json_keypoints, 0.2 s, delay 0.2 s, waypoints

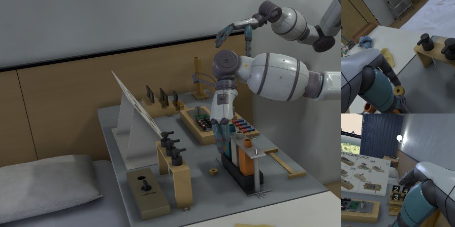R 612 -135 272, 37 40 -84, 92 0 40, 119, tips 21 -14 152, 30 130 154, 6 130 154. L 719 589 143, 1 1 -100, -7 -100 -1, 10, tips 22 -37 153, 23 -79 155, 9 -56 79. Camera 758 1831 737, 8 -93 -36, -99 -5 -10
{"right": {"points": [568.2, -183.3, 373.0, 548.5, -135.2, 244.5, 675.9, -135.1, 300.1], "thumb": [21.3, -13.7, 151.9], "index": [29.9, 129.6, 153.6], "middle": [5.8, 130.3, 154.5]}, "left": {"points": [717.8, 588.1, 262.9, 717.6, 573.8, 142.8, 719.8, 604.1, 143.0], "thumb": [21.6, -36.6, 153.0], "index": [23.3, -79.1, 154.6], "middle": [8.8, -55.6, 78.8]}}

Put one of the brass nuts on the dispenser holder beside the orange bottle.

{"right": {"points": [568.1, -182.3, 372.8, 549.0, -134.6, 244.1, 676.2, -135.0, 300.1], "thumb": [21.2, -13.5, 151.9], "index": [30.0, 129.5, 153.6], "middle": [5.7, 130.2, 154.5]}, "left": {"points": [642.5, 630.6, 303.8, 641.1, 621.2, 183.7, 643.3, 641.0, 183.8], "thumb": [22.6, -45.2, 151.1], "index": [24.5, -70.6, 152.3], "middle": [8.8, -55.8, 78.0]}}
